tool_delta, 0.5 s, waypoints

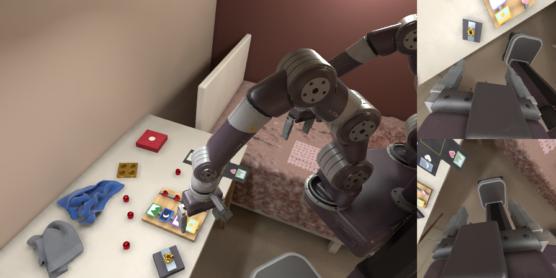R 391 608 812, 0 100 1, 89 0 45, 94. L 32 653 433, 0 100 0, 89 0 45, 94. Base. Camera 1676, 6 63 77, 100 -9 0

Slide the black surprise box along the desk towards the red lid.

R508497504500499500500 L508497504500499500500 B607548578
